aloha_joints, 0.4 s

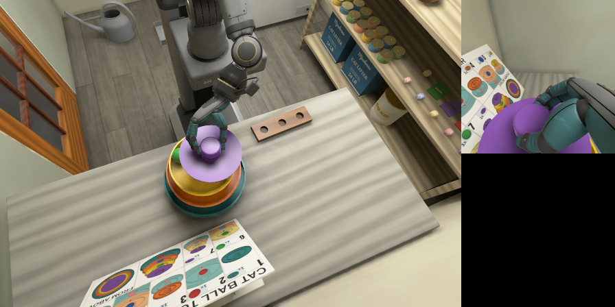R joints 4 3 2 118 107 -46 -15, 515 -145 1055, 73 -14 -67, -20 -98 0, 39, tips 13 13 105, 18 63 105, 3 65 105. Torso joints 520. Base. Camera 760 -206 1598, -36 17 -92, 36 93 3
[0.070, 0.050, 0.032, 2.055, 1.869, -0.803, -0.264, 0.48, 0.013, 0.013, 0.105, 0.018, 0.063, 0.105, 0.003, 0.065, 0.105, 0.520, 0.000, 0.000, 0.000]

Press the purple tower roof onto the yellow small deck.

[0.093, 0.031, 0.007, 2.154, 1.790, -0.773, -0.169, 0.30, 0.018, 0.057, 0.086, 0.017, 0.035, 0.095, 0.004, 0.047, 0.099, 0.520, 0.000, 0.000, 0.000]
